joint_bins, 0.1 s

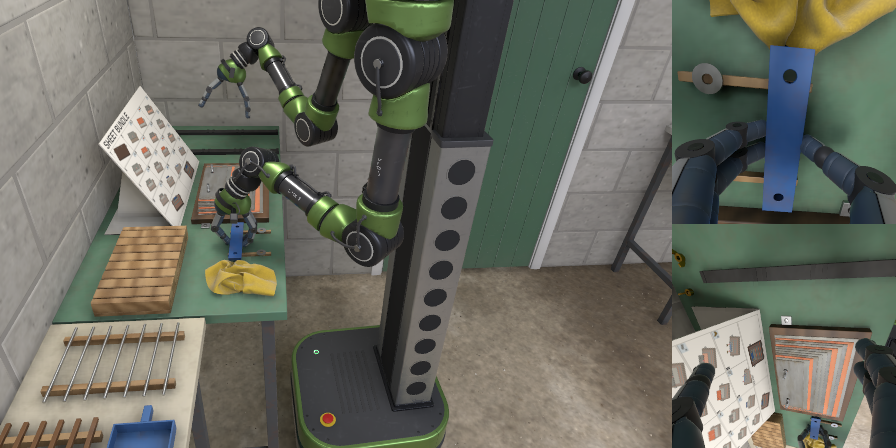R joints 61 14 113 52 -97 146, 411 -544 990, 25 22 -94, -97 3 -25, 126, tips 0 -75 145, 12 74 147, -12 74 146. L joints -49 -3 108 -28 -76 -135, 388 -52 816, 0 0 -100, 100 -6 0, 27, tips 0 22 144, 12 -22 146, -12 -22 146. Torso joints 622. Base. Camera 336 1022 1583, -16 -81 -56, -99 16 5

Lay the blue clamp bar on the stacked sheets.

128 128 128 128 128 128 255 128 128 128 128 128 128 128 128 128 128 129 133 129 123 125 24 128 128 128 128 128 128 128 128 128 128 128 128 128
